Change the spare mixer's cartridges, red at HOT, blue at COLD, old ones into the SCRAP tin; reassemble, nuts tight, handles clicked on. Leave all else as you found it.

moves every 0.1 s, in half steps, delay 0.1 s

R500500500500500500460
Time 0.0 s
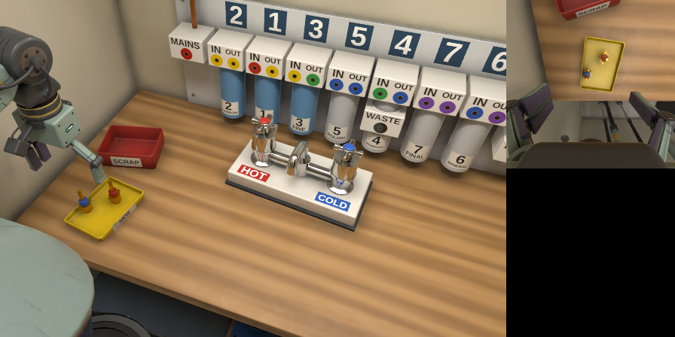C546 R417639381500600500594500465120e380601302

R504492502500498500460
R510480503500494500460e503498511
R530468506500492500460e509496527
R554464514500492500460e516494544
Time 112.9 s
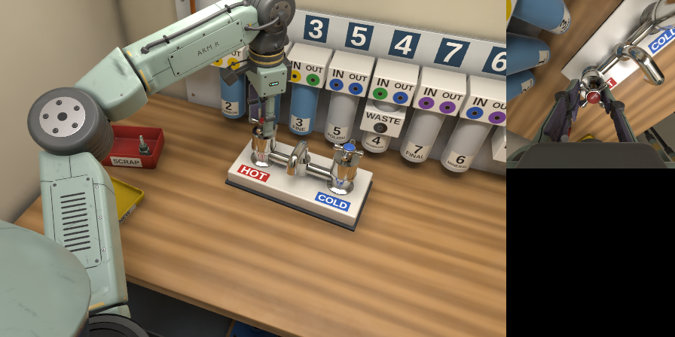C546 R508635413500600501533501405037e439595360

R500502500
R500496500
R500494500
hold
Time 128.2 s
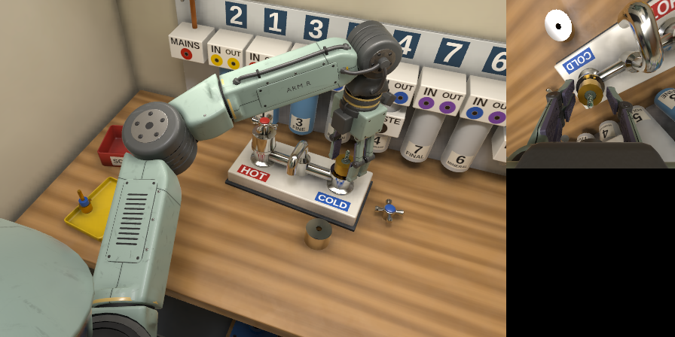C546 R549643393500600500446500584054e466608368

hold
R500500500500500500460
R500500500500500500460
R500500500500500500460
R500500500500500500460
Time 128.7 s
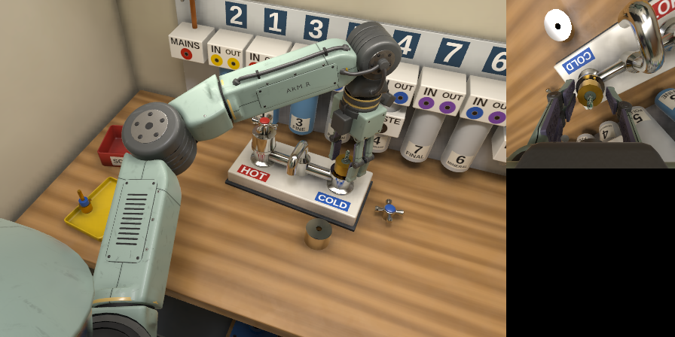C546 R549643393500600500446500584050e466608368

R500500500500500500460
R500500500500500500490
R500500500500500500490
R500500500500500500490
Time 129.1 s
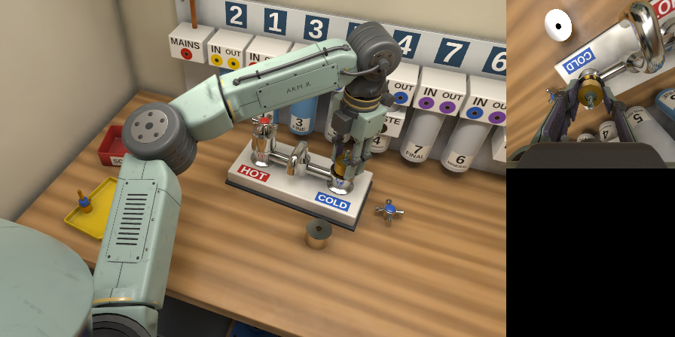C546 R549643392500600500446500584039e466608368

hold
hold
hold
hold
R499500502500454500500
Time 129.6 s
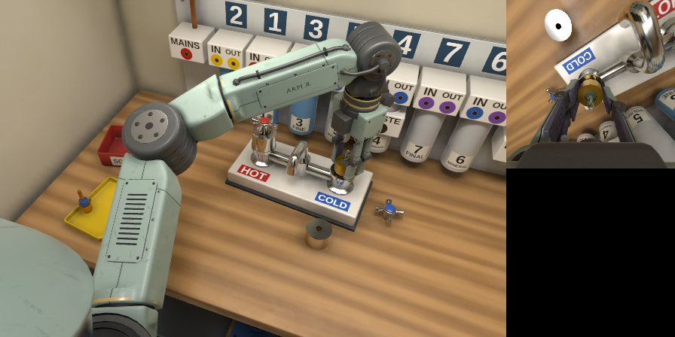C546 R549643392500600500446500584039e466608368

R499500502500406500500e496484495
R499500502500384500500
R500500500500380500500e496476491
R500500500500384500500
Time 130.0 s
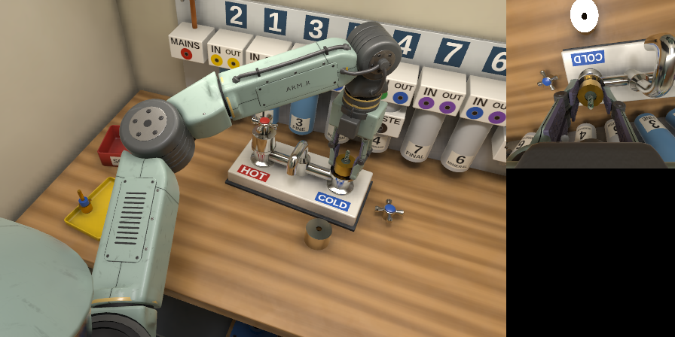C546 R549643392500600500411500545039e466606368

R500500500500382500500e498476490
R500500500500382500500
R500500500500380500500e498476490
R500500500500382500500
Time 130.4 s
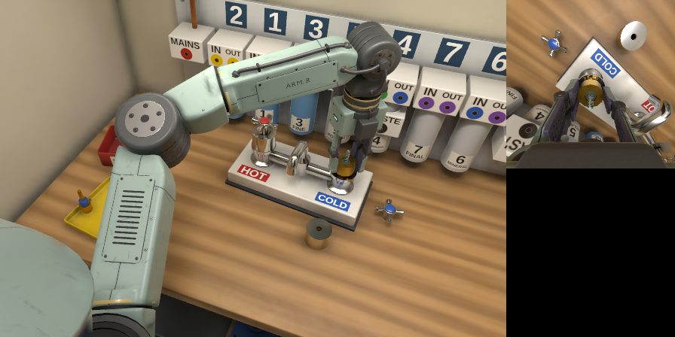C546 R549643392500600500407500463039e465601366

R500500500500380500500e501492498
R500500500500380500500
R500500500500384500500
R502500501500380500500e504504502
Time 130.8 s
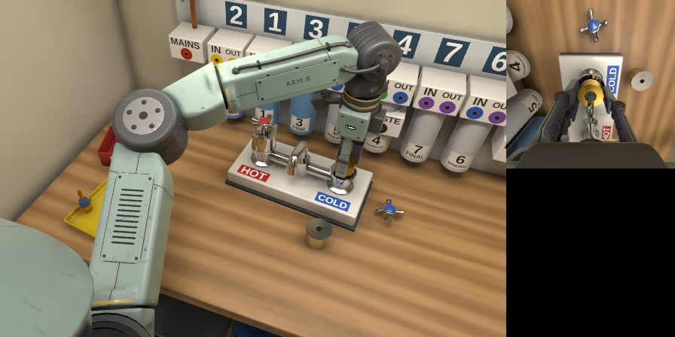C546 R549643392500600500466500406039e465599365

R502500501500382500500
R502500501500384500500
R501500503500382500500e502500501
R501500503500382500500
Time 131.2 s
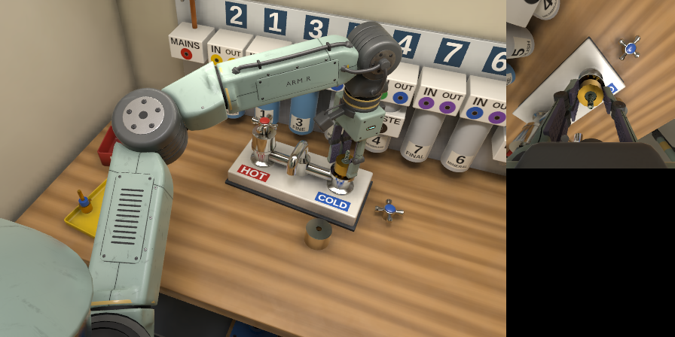C546 R549643392500600500548500412039e465598365

R501500503500382500500e502504501
R501500503500380500500
R501500503500382500500
R501500503500382500500e502502501
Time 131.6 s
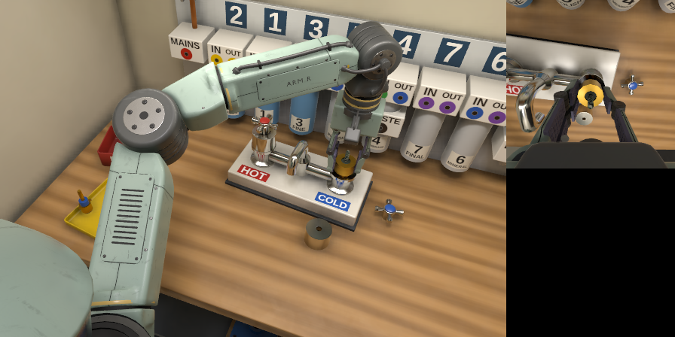C546 R549643392500600500598500478039e465599365

R499500502500382500500
R499500502500380500500e497502501
R499500502500382500500e501504503
R499500502500382500500
